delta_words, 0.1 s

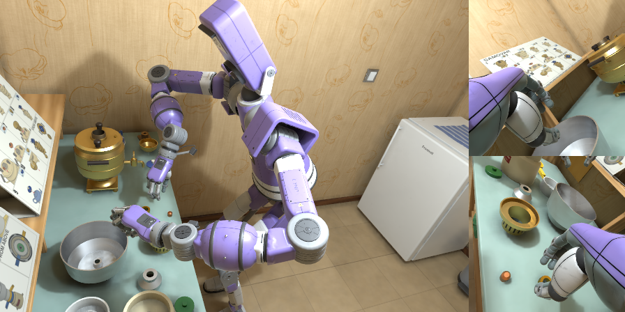R -145 816 902, 0 100 0, -39 0 -92, 30, tips 15 24 124, 23 69 125, 6 70 125, -10 40 66. L -197 708 630, -58 77 28, 69 64 -34, 34, tips 15 -23 124, 24 -71 125, 6 -71 125, -10 -40 66. Base. Camera 909, 9 56 83, 99 -16 0

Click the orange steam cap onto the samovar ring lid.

R right 24 down 34 near 10 ccw 8 open 1t500499499i500500500m500500500r500500500 L right 0 close 1t500500500i500500500m500499500r500500500 B500500500
